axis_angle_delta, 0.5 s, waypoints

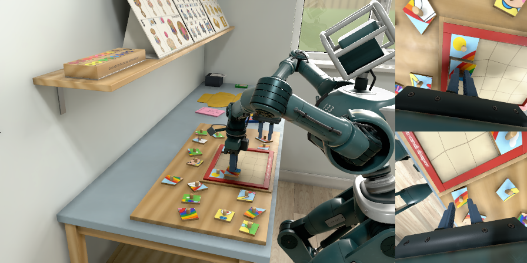R 322 -191 852, 0 1 -100, 98 -20 0, 30. L 408 104 841, 1 0 -100, -8 -100 0, 11. Base. Camera 262 1169 1409, 24 -90 -38, -97 -26 2

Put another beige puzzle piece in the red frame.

right position: 0.0 0.0 -0.4; rotation: -0.56 0.36 -0.75 0.3
left position: 0.0 0.1 -0.6; rotation: -0.57 -0.27 -0.78 0.1; gripper: 0.0
base: 0.0 0.0 0.0
